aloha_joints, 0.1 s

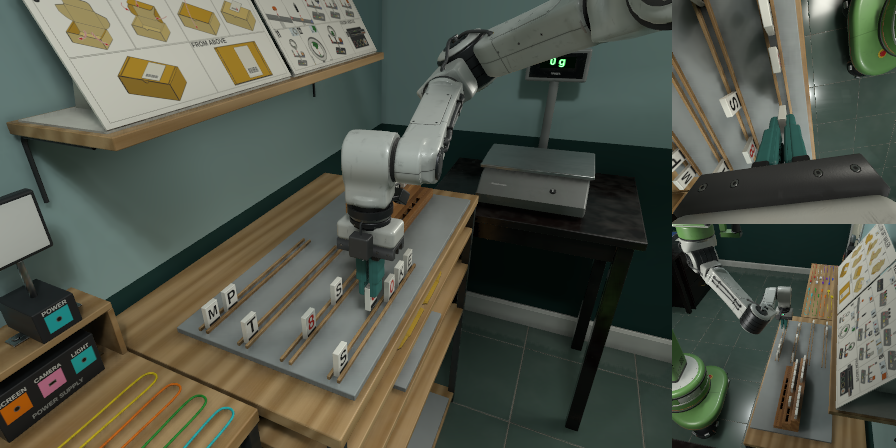R joints 48 73 -122 129 56 -78 6, 686 78 91, 0 0 -100, -99 12 0, 9. Torso joints 549. Base. Camera 511 657 520, 33 -83 -46, -94 -35 -4
[0.844, 1.271, -2.124, 2.255, 0.976, -1.368, 0.110, 0.10, 0.549, 0.000, 0.000, 0.000]

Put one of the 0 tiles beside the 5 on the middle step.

[0.960, 1.348, -2.127, 2.315, 1.018, -1.340, 0.034, 0.00, 0.550, 0.000, 0.000, 0.000]
